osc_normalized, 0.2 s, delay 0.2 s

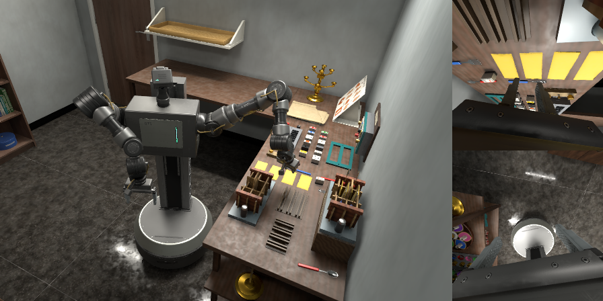R 456 -35 92, 0 0 -100, 0 -100 0, 110. L 174 683 105, -41 33 -85, -65 -76 2, 34. Base. Camera 1369 315 1063, -81 1 -58, -3 100 6

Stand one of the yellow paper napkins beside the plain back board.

[0.000, 0.000, 0.000, 0.000, 0.000, 0.000, -1.00, -0.020, 0.016, -0.091, 0.006, 0.019, 0.113, 0.39, 0.000, 0.000, 0.000]
